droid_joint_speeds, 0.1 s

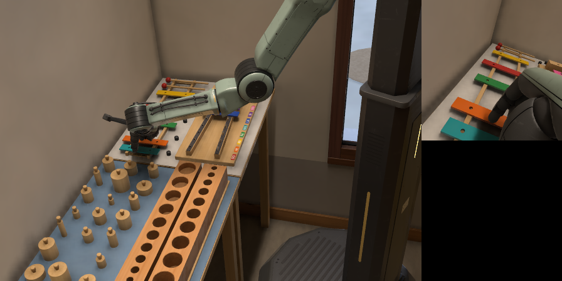R joints -43 26 56 -45 -84 124, 617 276 790, 34 6 -94, 36 -93 7, 21, tips 19 29 148, 20 85 150, 8 53 89, -13 48 79. Torso joints 711. Base. Camera -510 1148 1814, 54 -59 -60, -77 -63 -8

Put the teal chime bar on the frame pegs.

[0.02, -0.01, 0.03, 0.05, 0.00, 0.00, 0.82, 0.000, 0.000, 0.000, 0.000, 0.000, 0.000, 0.000, 0.000, 0.000, 0.000, 0.000, 0.000, 0.000, 0.000, 0.000, 0.00]
